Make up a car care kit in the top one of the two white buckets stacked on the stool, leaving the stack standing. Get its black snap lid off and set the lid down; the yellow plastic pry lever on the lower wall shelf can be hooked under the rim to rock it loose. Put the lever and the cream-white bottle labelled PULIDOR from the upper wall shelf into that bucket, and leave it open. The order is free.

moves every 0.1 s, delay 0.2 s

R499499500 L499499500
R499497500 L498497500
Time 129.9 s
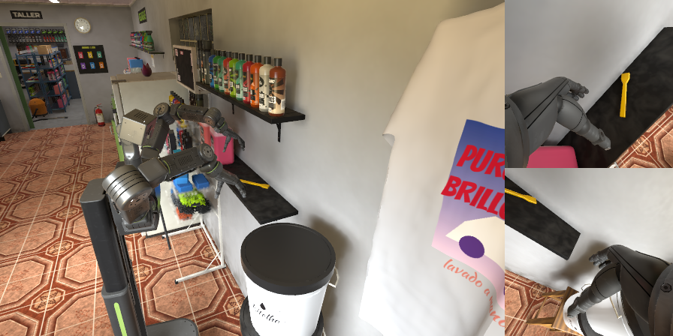C525 R479639491500600500597500525081t513490603i518589604m503590605r489590602l476588586e418592419 L477635599500600500403500474080t513510603i518411604m503411605r489410602l476412586e386596627

R499490500e501491501 L498490500e501491500
R498481499e500482500 L498480499e501482500
R498472499e500474500 L499472499e501474499
R498469499e500472501 L499468499e501472499
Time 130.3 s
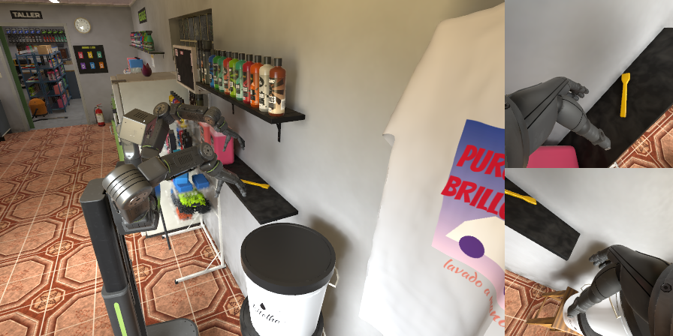C525 R479637491500600500597500525081t513490603i518589604m503590605r489590602l476588586e418591419 L477633599500600500403500474080t513510603i518411604m503411605r489410602l476412586e386595627

R498470500e500472501 L499470500e501472499
R499474500e501473501 L499474500e501474500
R499482500e502477500 L499483500e501478501
hold
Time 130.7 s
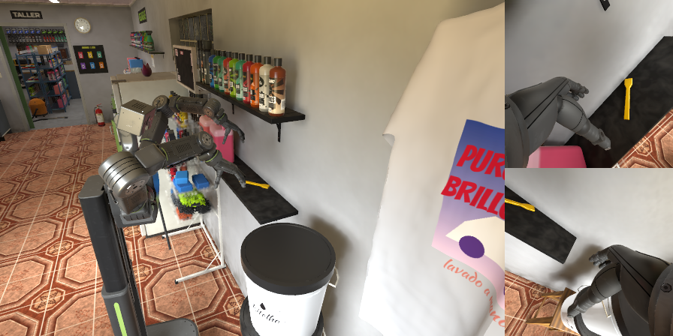C525 R479627491500600500597500525081t513490603i518589604m503590605r489590602l476588586e418583419 L477623599500600500403500475080t513510603i518411604m503411605r489410602l476412586e386586627

hold
hold
hold
hold
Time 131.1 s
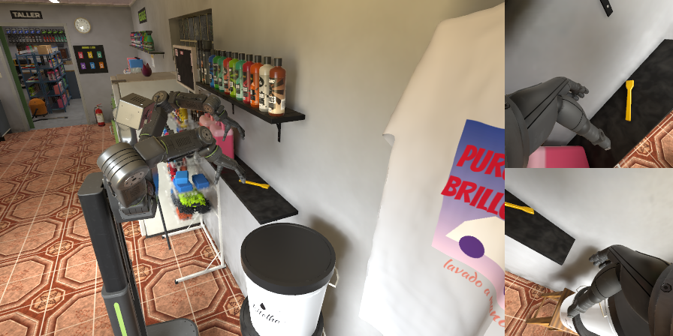C525 R479624491500600500597500525081t513490603i518589604m503590605r489590602l476588586e418577419 L477620599500600500403500475080t513510603i518411604m503411605r489410602l476412586e387580627

Rt518490495i500499500m500488500r500492501l500490505
Rt517484492i500489503m500483501r500483503l498488506 L498499500
Rt516485491i501483504m499486502r498483502l496485506
Rt515492492i502482503m499490503r498483501l497489503
Rt517497493i501482501m499490502r499484500l499493502
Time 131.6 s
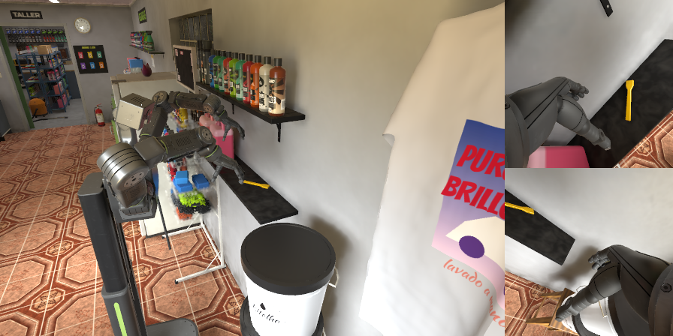C525 R479624491500600500597500525081t528478598i518582606m503576606r489578604l475578591e418577419 L477620599500600500403500474080t513510603i518411604m503411605r489410602l476412586e386580627

Rt516499494i500482500m500488501r500486499l501494501
Rt513500495i499483498m500487499r501487499l502495500
Rt514501493i498483496m501487498r502487498l501498500
Rt515501490i499490497m501487497r502490498l501497500
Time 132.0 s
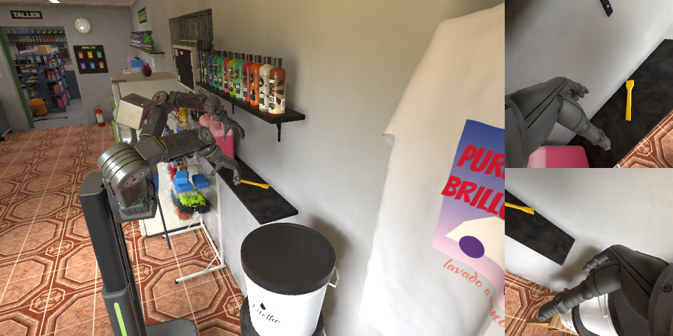C525 R479624491500600500597500525074t548475590i519559608m502563609r488558604l473567594e418577419 L477620599500600500403500474080t513510603i518411604m503411605r489410602l476412586e386580627

Rt514501490i499494498m501489498l501496500
Rt509501494i500497499
Rr500499500l501497499
Rl501498499
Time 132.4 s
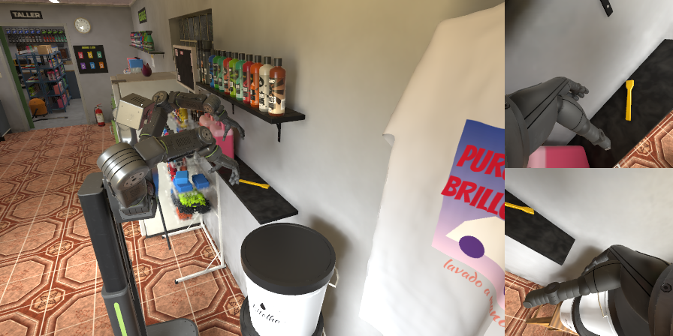C525 R479624491500600500597500525057t566477580i517545605m503548606r490547602l475562594e418577419 L477620599500600500403500474080t513510603i518411604m503411605r489410602l476412586e386580627

Rl501497499
Rl501497499
hold
R497499499
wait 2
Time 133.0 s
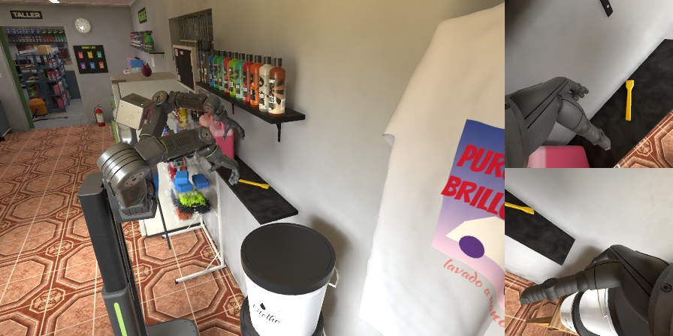C525 R479624491500600500597500525055t569477579i518544604m504546606r490546602l477557592e418577419 L477620599500600500403500474080t513510603i518411604m503411605r489410602l476412586e386580627

hold
hold
R501501498503505500500
R503503495506511501500
R506506490510520501500
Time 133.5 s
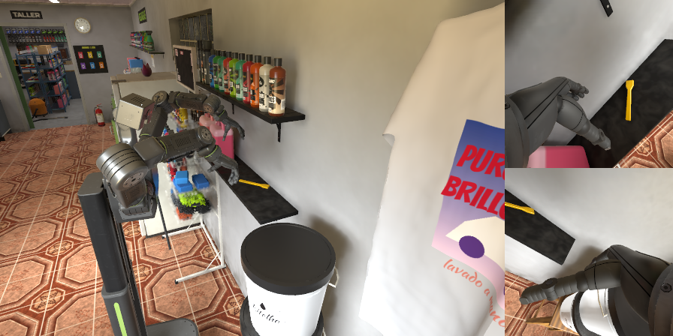C525 R479624490500600500597500525055t569477579i518544604m504546606r490546602l477557592e418577419 L477620599500600500403500475080t513510603i518411604m503411605r489410602l476412586e386580627

R508508486514528502500
R510509484517534502500
R511511482519538503500
R512512481519539503500
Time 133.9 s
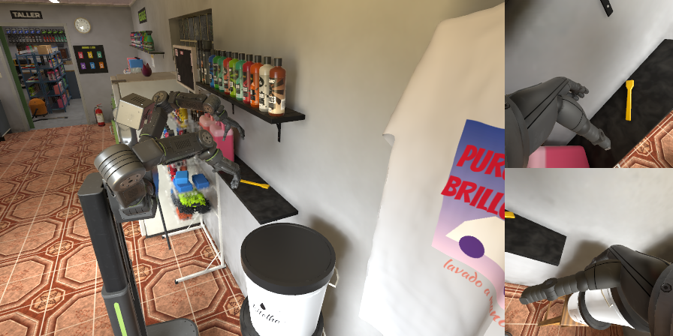C525 R481626488500599513600500501055t569477579i518544604m504546606r490546602l477557592e417577418 L477620599500600500403500475080t513510603i518411604m503411605r489410602l476412586e386580627

R512513481519540502500e500502499
R512513481519540502500e505506496
R512514480520540502500
R511515480520540502500
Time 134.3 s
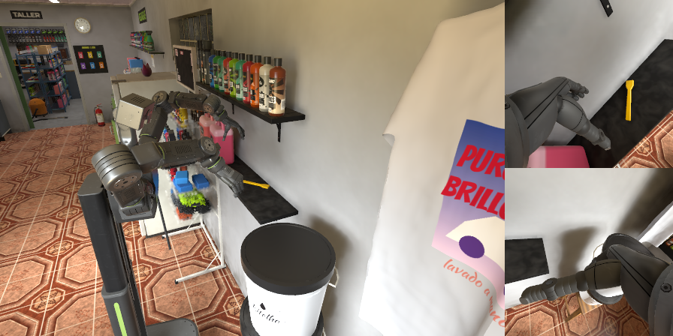C525 R486630482507594534590508457055t569477579i518544604m504546606r490546602l477557592e415577417 L477620599500600500403500474080t513510603i518411604m503411605r489410602l476412586e386580627

R510516480520540502500
R508515481519541501500
R507515482519541501500
R506516483519541501500
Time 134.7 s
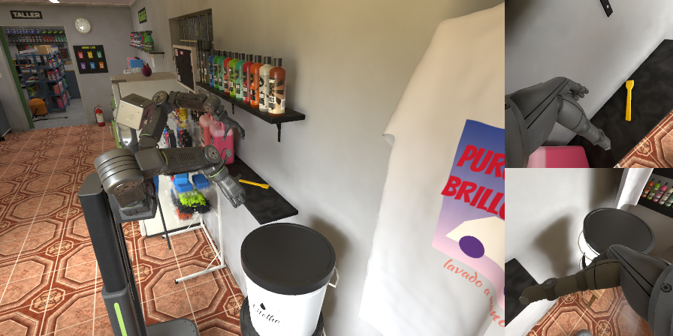C525 R491635476524584548561525425055t569477579i518544604m504546606r490546602l477557592e416579416 L477620599500600500403500475080t513510603i518411604m503411605r489410602l476412586e386581627

R505517483520540501500e510504499
R504516483519541501500e512509495
R503516484519541500500
R502516485519541500500
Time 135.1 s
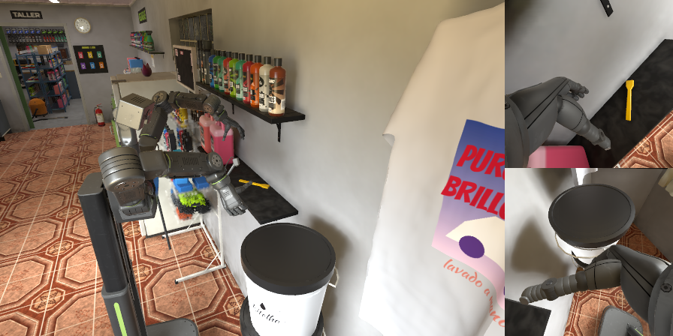C525 R494640470547573549521545413055t569477579i518544604m504546606r490546602l477557592e418578417 L477620599500600500403500475080t513510603i518411604m503411605r489410602l476412586e386581627

R501515486518541500500
R500514487518541500500
R499513488517541500500
R499513489517542500500
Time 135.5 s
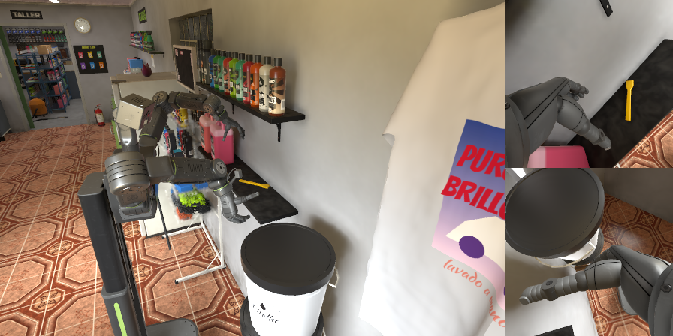C525 R496646464568564536481563425055t569477579i518544604m504546606r490546602l477557592e421581416 L477620599500600500403500474080t513510603i518411604m503411605r489410602l476412586e386581627

R499512490516542500500
R500510491516542500500
R499508493515542500500e514505502
R499506494515543500500e515507501
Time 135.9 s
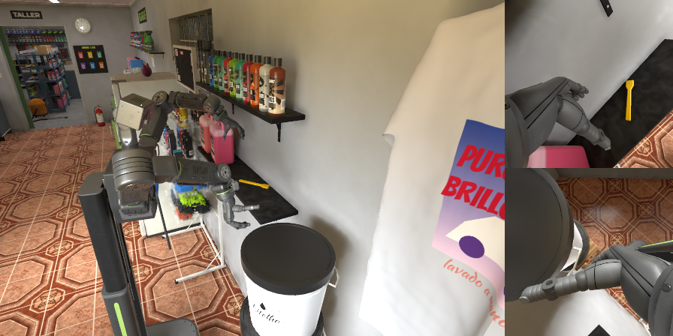C525 R496650460580559511451576457055t569477579i518544604m504546606r490546602l477557592e424580419 L477620599500600500403500474080t513510603i518411604m503411605r489410602l476412586e386581627

R499505495514543500500
R500502496513543501500
R500500498511543502500
R501498500510543502500
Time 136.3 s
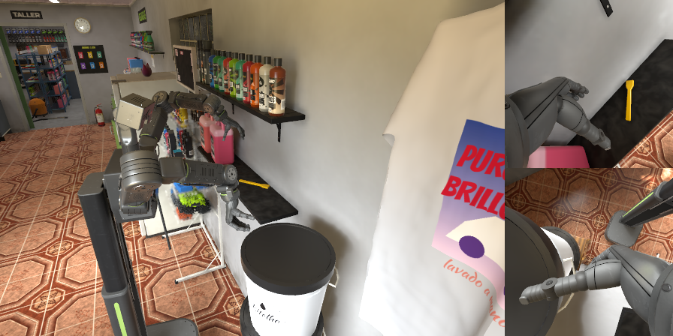C525 R497652457578559481439580499055t569477579i518544604m504546606r490546602l477557592e428581420 L477620599500600500403500475080t513510603i518411604m503411605r489410602l476412586e386580627

R501496501509543502500e515498513
R502495501509541503500e515504507
R501495501508537503500e513505505
R501496500506530503500
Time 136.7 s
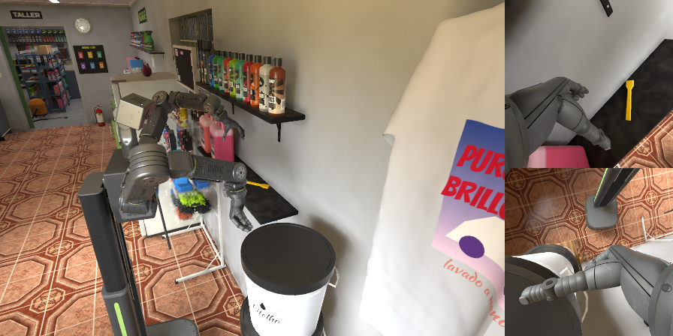C525 R497652456559565452447576538055t569477579i518544604m504546606r490546602l477557592e433579425 L477620599500600500403500474080t513510603i518411604m503411605r489410602l476412586e386580627

R500497500504521502500
R500498500503512501500
hold
hold
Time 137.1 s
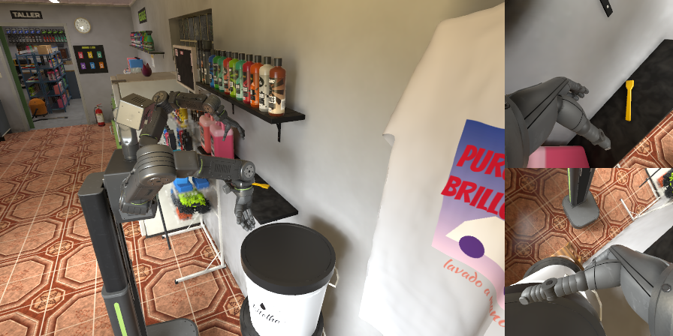C525 R497651455538571440461571559055t569477579i518544604m504546606r490546602l477557592e436580427 L477620599500600500403500474080t513510603i518411604m503411605r489410602l476412586e386581627

hold
hold
R502506498500502500500
R506513497500503500500
R510517494499504500500
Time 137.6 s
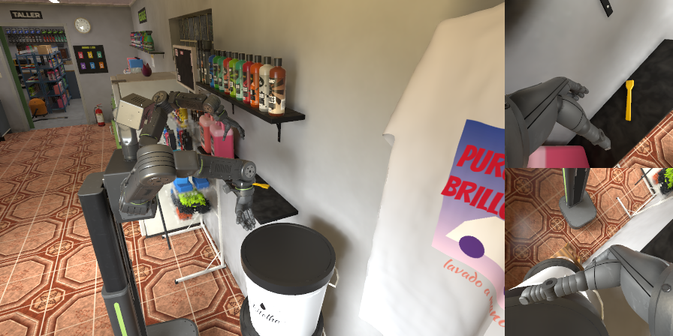C525 R497651455537571440463570561055t569477579i518544604m504546606r490546602l477557592e436580427 L477620599500600500403500474080t513510603i518411604m503411605r489410602l476412586e386581627

R512516491
R512510487500502499500
R510505486
R509501485
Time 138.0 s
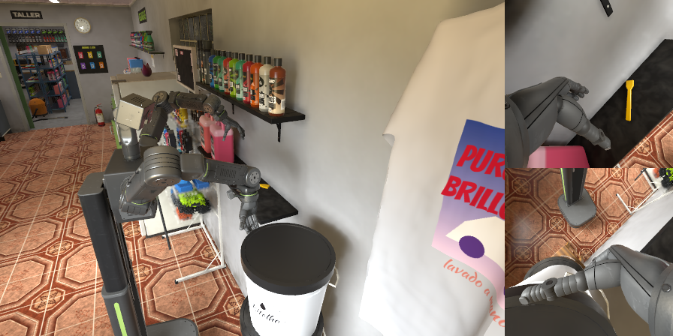C525 R501656453534571438465571562055t569477579i518544604m504546606r490546602l477557592e440581428 L477620599500600500403500474080t513510603i518411604m503411605r489410602l476412586e386581627

R508500486
R505499491
R502499496
hold
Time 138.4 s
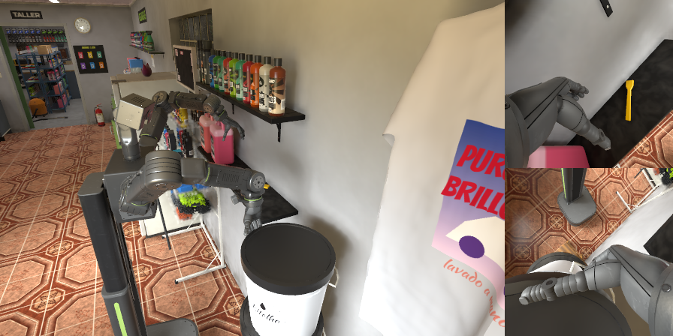C525 R504657448534571438466570562055t569477579i518544604m504546606r490546602l477557592e441584426 L477620599500600500403500475080t513510603i518411604m503411605r489410602l476412586e386581627

hold
Rm499500499
hold
Ri500505501m501489493r501489494
Rm501489493
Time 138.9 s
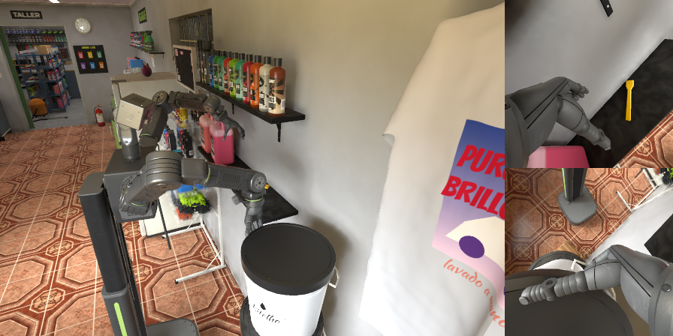C525 R505657448534571438466570562055t569477579i518544604m503546605r490546602l477557592e441584426 L477620599500600500403500474080t513510603i518411604m503411605r489410602l476412586e386581627

Rm501486490r501490493
Rm501488489r501491492
Ri500501500m500490490r501491492
Ri500502501r500493493
